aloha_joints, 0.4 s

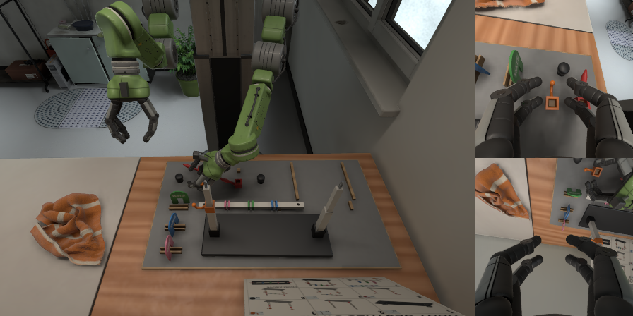R joints -1 -15 52 98 50 -135 -50, 529 -195 335, 47 -1 -88, -16 98 -10, 38, tips 18 -27 147, 18 27 147, -18 27 147, -18 -27 146. L joints -16 0 42 31 70 -87 31, 463 -88 68, -10 -67 -73, -99 -1 14, 38, tips 19 27 147, 18 -27 146, -18 -27 147, -18 27 147. Torso joints 818. Base. Camera 999 80 786, -66 -2 -75, -2 100 -2
[-0.279, 0.007, 0.725, 0.550, 1.224, -1.510, 0.544, 0.30, 0.019, 0.027, 0.147, 0.018, -0.027, 0.146, -0.018, -0.027, 0.147, -0.018, 0.027, 0.147, -0.016, -0.265, 0.909, 1.704, 0.865, -2.360, -0.873, 0.30, 0.018, -0.027, 0.147, 0.018, 0.027, 0.147, -0.018, 0.027, 0.147, -0.018, -0.027, 0.146, 0.818, 0.000, 0.000, 0.000]

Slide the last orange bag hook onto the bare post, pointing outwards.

[-0.280, 0.066, 0.638, 0.512, 1.212, -1.445, 0.469, 0.20, 0.019, 0.022, 0.146, 0.018, -0.021, 0.146, -0.018, -0.021, 0.146, -0.018, 0.021, 0.146, -0.016, -0.266, 0.909, 1.705, 0.865, -2.360, -0.872, 0.30, 0.018, -0.027, 0.147, 0.018, 0.027, 0.147, -0.018, 0.027, 0.146, -0.018, -0.027, 0.146, 0.818, 0.000, 0.000, 0.000]
